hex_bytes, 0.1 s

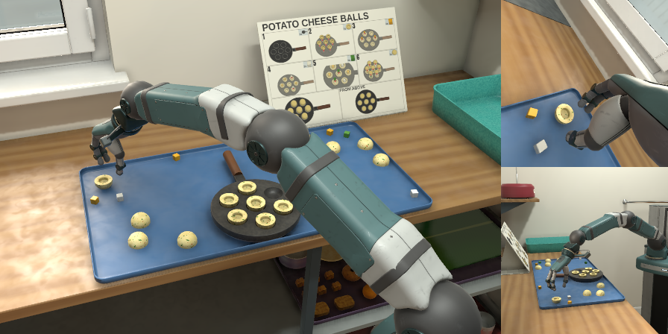R -310 701 1022, -3 100 3, -73 -5 68, 44, tips 16 17 124, 24 76 125, 6 77 125. Base. Camera 775, 0 57 82, 100 -1 0

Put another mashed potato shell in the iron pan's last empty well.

8268458368097FF7F588A800800800800800800800800800800800800
